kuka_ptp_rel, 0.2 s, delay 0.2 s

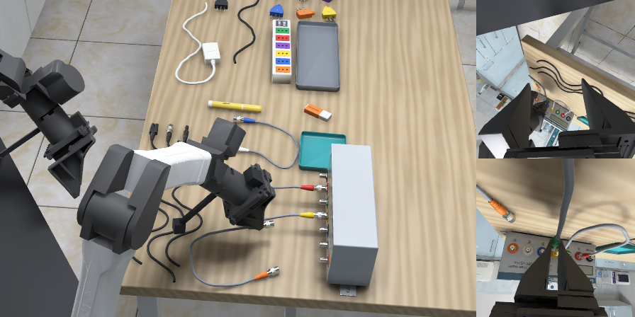R joints 32 31 95 23 125 44, 506 -108 54, 66 -27 -70, 37 93 -1, 10. L joints 29 -29 149 22 67 24, 230 112 96, 31 -61 -73, 31 79 -53, 75. Camera -42 -908 1210, 37 60 -71, 86 -51 2

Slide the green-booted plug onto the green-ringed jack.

R: PTP_REL {A1 -1.14, A2 6.76, A3 -12.43, A4 6.27, A5 -1.06, A6 4.64}
R: GRIP(0.1)
